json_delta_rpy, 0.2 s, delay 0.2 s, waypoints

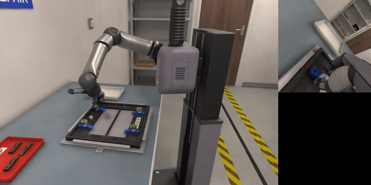R 416 -6 25, -1 -2 -100, -27 -96 2, 5, tips 13 27 104, 13 51 105, 5 38 53, -9 36 47. Base. Camera 289 825 458, -8 -91 -40, -100 9 0

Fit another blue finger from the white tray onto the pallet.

{"arm": {"position": {"x": 0.0, "y": 0.0, "z": -5.1}, "grip": 0.00, "thumb": {"thumb_x": 0.8, "thumb_y": 7.9, "thumb_z": -2.7}, "index": {"index_x": 0.9, "index_y": -7.9, "index_z": -2.4}, "middle": {"middle_x": 0.0, "middle_y": 0.0, "middle_z": -0.1}, "ring": {"ring_x": 0.0, "ring_y": -0.9, "ring_z": 0.8}}, "base": {"forward": 0.1, "left": 0.2, "turn_left": 0.0}}
